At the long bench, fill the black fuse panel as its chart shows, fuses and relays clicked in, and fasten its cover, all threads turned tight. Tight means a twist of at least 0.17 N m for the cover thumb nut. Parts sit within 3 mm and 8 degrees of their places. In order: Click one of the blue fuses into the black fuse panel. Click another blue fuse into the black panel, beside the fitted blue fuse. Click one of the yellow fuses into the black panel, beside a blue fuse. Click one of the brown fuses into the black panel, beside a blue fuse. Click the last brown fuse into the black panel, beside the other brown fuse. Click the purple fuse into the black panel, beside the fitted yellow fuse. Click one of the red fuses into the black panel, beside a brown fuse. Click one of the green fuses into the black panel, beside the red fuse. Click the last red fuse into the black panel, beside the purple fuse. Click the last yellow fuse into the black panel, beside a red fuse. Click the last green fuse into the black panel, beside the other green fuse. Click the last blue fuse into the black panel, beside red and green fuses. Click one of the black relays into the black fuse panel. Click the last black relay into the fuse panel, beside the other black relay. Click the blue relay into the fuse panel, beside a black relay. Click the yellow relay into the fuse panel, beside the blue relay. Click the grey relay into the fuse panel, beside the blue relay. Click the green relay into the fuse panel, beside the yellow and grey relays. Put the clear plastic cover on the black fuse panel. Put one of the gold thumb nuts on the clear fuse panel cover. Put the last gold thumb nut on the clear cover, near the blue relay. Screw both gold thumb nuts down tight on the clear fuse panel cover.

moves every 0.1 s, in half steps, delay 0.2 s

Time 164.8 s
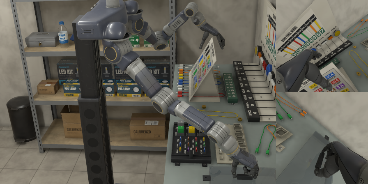C525 R595746558500600500599500488041t515509624i516585625m506544574r490541566l478539560e519687616 L595679756500600500401500514096t515512623i521394624m504394625r487393622l472396602e524679797

Rt500508500i500491500m500500499r500500499l501500499
Rt501517498i501482498m500500497r500500497l501500497
Rt502524496i502476496
Rt502523497m500500497r500500497
Rt502524496i502475495m500500497r500500497l500500498
Rm500500497l500500498
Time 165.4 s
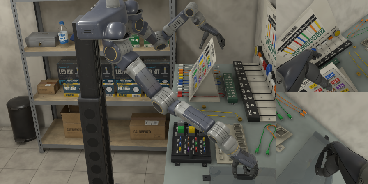C525 R595746558500600500599500488036t515512624i515581625m506544572r490541563l479539557e519687616 L595679756500600500401500514096t515512623i521394624m504394625r487393622l472396602e524679797

Ri502476496m500500497r499500497l500500498
Rm500500497r499500497l501501498
hold
Rm500500497r500501497l500501498
hold
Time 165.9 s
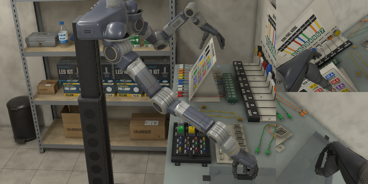C525 R595746558500600500599500488035t515512624i515581625m506544568r490540559l479540554e519687616 L595679756500600500401500514096t515512623i521394624m504394625r487393622l472396602e524679797

Rm500500497l500500498
hold
Rt501524496m500501498r500501499l500501499
hold
R498494502
R498488502
R498478500
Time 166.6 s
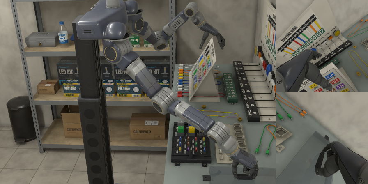C525 R595746558500600500599500488036t515512624i515581625m506545563r490542556l478541551e519687616 L595679756500600500401500514096t515512623i521394624m504394625r487393622l472396602e524679797

R498466500
R498454500e512492508
R496442502
R496432504500504500500
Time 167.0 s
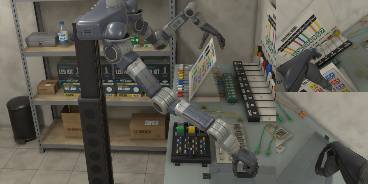C525 R595743558500600500599500488036t515512624i515581625m506545563r490542556l478542551e519687617 L595679756499600500401499514096t515512623i521394624m504394625r487393622l472396602e524679797

R494426508500510500500
R487436524500518500500
R476458547500526500500
R466478565500532502500
